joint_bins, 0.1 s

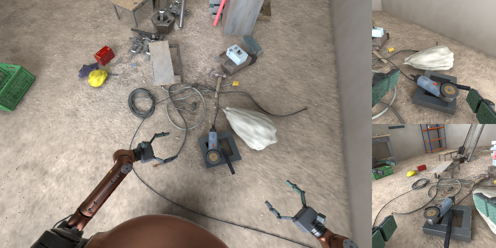R joints -1 40 25 100 121 -67 89, 546 -397 417, 56 79 -25, 83 -56 7, 138. L joints 6 29 -4 125 66 -42 129, 612 175 411, 61 -70 -37, -78 -62 -11, 125. Torso joints 31. Camera 383 18 1275, 40 13 -91, 30 -95 0

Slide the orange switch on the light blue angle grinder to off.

128 128 128 128 128 128 128 255 136 119 120 121 106 122 134 156 128
